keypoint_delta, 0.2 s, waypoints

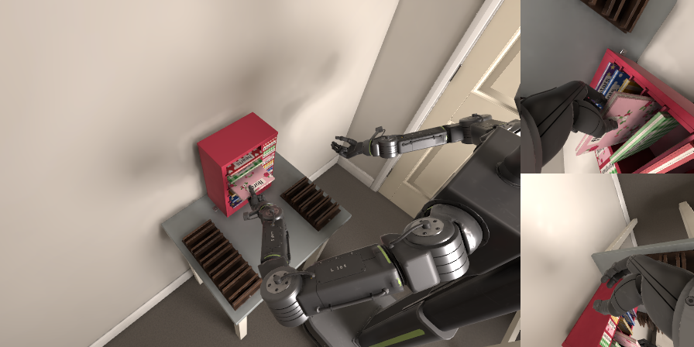R 344 844 813, -91 -14 39, -10 99 11, 29, tips 13 18 105, 20 61 106, 5 60 105, -8 33 55, -18 32 50. L -5 867 580, -35 -10 93, 5 -99 -9, 6, tips 12 -29 105, 20 -47 106, 0 -47 104, -8 -35 48, -17 -32 45. Base. Camera 1076, 3 80 60, 100 -4 0

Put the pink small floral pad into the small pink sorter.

R500500500t500500499i500500500m500500500l500500500 L480506523499504501500492500t503467483i496518492m504514493r500500500l500500500 B500500500
